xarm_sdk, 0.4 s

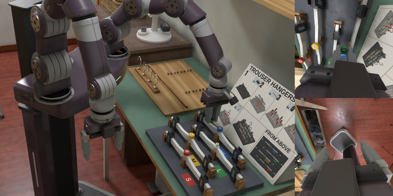R 311 -278 211, 0 0 -100, -52 -85 0, 94. L 512 173 130, 0 1 -100, 63 77 0, 21. Base. Camera 780 -980 931, -36 76 -53, 89 46 6
right.set_servo_cartesian([310.5, -278.5, 211.2, 180.0, 0.2, -31.5])
right.set_gripper_position(850)
left.set_servo_cartesian([512.2, 173.5, 129.8, 179.8, -0.5, 140.7])
left.set_gripper_position(187)
base.move(0.0, 0.0, 0.0)

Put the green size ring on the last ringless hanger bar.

right.set_servo_cartesian([310.5, -278.5, 211.1, 180.0, 0.3, -31.5])
left.set_servo_cartesian([565.7, 93.6, 132.9, 179.9, 0.1, 140.7])
left.set_gripper_position(0)
base.move(-0.2, 0.1, 0.0)
